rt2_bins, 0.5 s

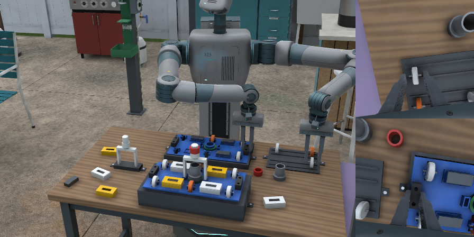R 475 130 49, 0 0 -100, -18 -98 0, 21. L 554 399 52, 0 0 -100, -16 -99 0, 40. Base. Camera 2129 25 994, -89 -11 -44, -10 99 -4

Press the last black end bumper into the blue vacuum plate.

0 128 127 127 128 129 128 254 127 127 128 128 128 128 175 128 128 128
